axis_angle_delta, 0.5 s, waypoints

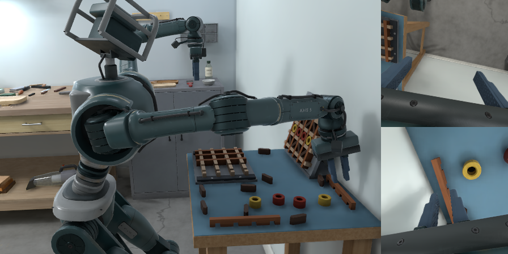R 671 -197 71, 25 0 -97, -96 9 -25, 21. L 307 394 281, 0 0 -100, 0 100 0, 110. Base. Camera 235 -1035 491, 3 96 -29, 100 -4 -3

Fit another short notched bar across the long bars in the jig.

right position: 0.6 -0.3 -1.8; rotation: -0.36 -0.25 0.90 2.9
left position: 0.0 0.0 0.0
base: 0.0 0.0 0.0
